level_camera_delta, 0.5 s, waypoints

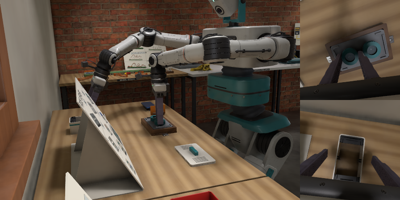R -298 329 1210, -42 90 -12, -26 0 97, 128. L 27 369 1170, -1 100 0, -9 0 100, 47. Base. Camera 416, -1 23 97, 100 4 0

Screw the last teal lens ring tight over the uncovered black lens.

R500500500 L501503500499589499515 B500500500
